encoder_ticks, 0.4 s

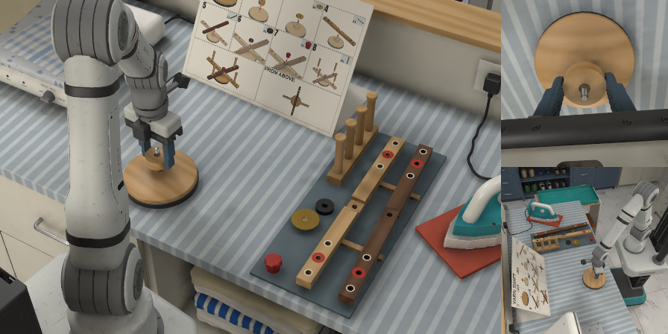R joints -32 17 126 0 37 30, 406 219 77, 0 0 -100, 5 -100 0, 51. Torso joints 510. Camera -427 -718 1261, 55 45 -70, 62 -78 -2
1680,2243,3477,2047,2469,2387,51,510

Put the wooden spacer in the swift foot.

1680,2277,3489,2047,2422,2386,41,510
